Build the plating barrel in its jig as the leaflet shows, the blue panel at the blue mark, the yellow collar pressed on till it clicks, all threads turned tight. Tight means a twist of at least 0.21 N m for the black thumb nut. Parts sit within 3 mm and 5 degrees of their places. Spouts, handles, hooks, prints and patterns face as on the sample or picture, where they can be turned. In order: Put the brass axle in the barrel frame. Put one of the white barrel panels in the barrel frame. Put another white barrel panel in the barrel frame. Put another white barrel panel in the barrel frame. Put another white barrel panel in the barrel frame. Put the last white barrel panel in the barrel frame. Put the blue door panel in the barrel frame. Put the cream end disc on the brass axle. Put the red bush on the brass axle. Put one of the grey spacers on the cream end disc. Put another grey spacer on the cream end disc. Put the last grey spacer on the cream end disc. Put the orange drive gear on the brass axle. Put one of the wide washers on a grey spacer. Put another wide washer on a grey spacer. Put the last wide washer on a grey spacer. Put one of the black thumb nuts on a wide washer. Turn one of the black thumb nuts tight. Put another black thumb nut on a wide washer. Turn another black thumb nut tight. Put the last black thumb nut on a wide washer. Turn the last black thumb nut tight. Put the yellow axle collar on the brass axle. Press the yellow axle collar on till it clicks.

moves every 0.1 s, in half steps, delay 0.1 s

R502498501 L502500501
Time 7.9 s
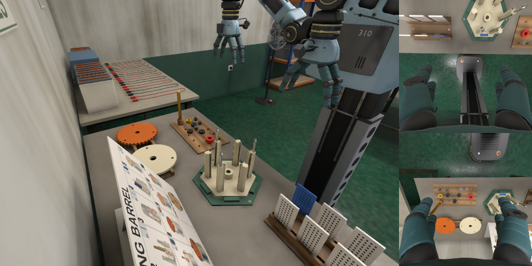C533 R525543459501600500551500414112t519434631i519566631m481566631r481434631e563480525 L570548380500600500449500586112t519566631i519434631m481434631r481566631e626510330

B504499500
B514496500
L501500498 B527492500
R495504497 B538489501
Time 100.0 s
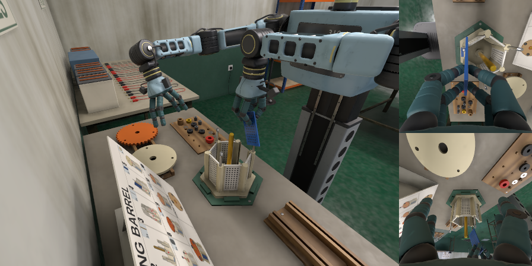C533 R472581411537591479550500587112t519434631i519566631m481566631r481434631e507532477 L535574391500600500413500450000t518508629i519494629m481494630r481508631e585517333

L503512503540498521500i500538468r500461468
L503518503557496529500
L504518501557496529500
L504512501542498521500
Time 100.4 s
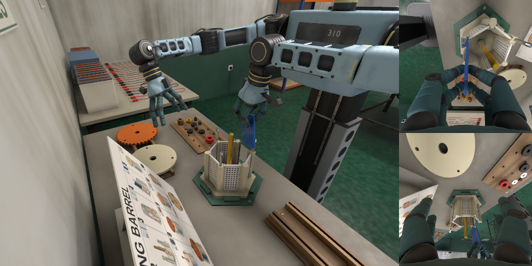C533 R472581411537591479550500587112t519434631i519566631m481566631r481434631e507532477 L535577392487596524414501449000t518508629i519494629m481494630r481508631e595524324

hold
hold
L501500502502498501500
hold
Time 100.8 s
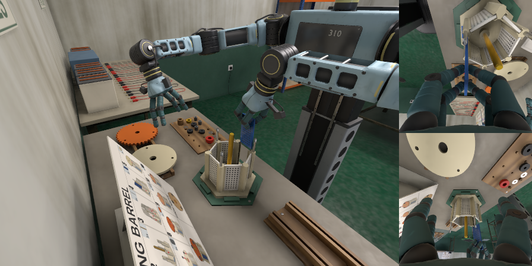C533 R472581411537591479550500587112t519434631i519566631m481566631r481434631e507532477 L535578393482592534414502449000t518508629i519494629m481494630r481508631e600527321

hold
hold
L502506499505500505500
L502512499508500508500
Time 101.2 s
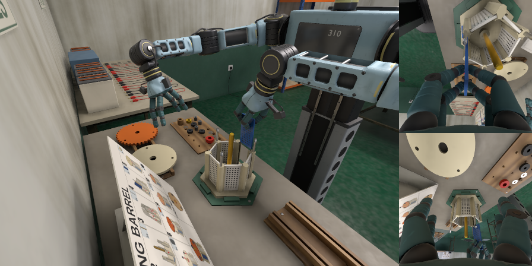C533 R472581411537591479550500587112t519434631i519566631m481566631r481434631e507532477 L535578393481592534414502448000t518508629i519494629m481494630r481508631e600527321

L504516499
L504516499
L504512501501500502500t500474484i500538467r500462469
L502506501
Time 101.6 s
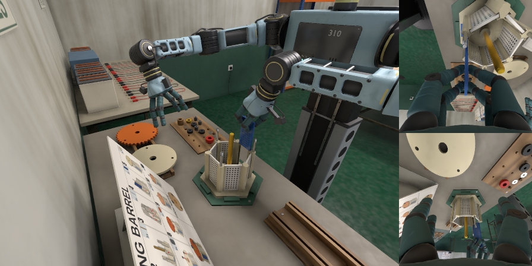C533 R472581411537591479550500587112t519434631i519566631m481566631r481434631e507532477 L535581392478590537414501448000t518508629i519494629m481494630r481508631e602529320

hold
hold
Lt500475486m500524484r500476485
Lm500493499r500507499
Lm500493499
